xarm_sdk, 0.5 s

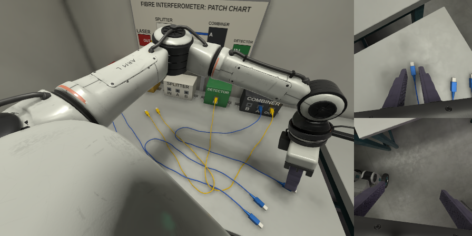R 283 -543 233, 0 0 -100, 0 -100 0, 128. L 470 -58 44, 4 -31 -95, -99 -11 0, 27. Base. Head 45 45. Camera 127 58 453, 50 50 -71, 71 -71 0
right.set_servo_cartesian([282.8, -542.6, 233.3, 180.0, 0.0, 0.0])
right.set_gripper_position(850)
left.set_servo_cartesian([469.8, -58.2, 43.5, -179.9, -18.3, -83.8])
left.set_gripper_position(181)
base.move(0.0, 0.0, 0.0)
head.move(45.1, 45.1)

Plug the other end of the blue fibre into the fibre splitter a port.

right.set_servo_cartesian([282.9, -542.5, 233.3, 180.0, 0.0, 0.0])
left.set_servo_cartesian([469.6, -58.4, 16.6, -180.3, -17.9, -83.6])
left.set_gripper_position(2)
base.move(0.1, 0.0, 0.0)
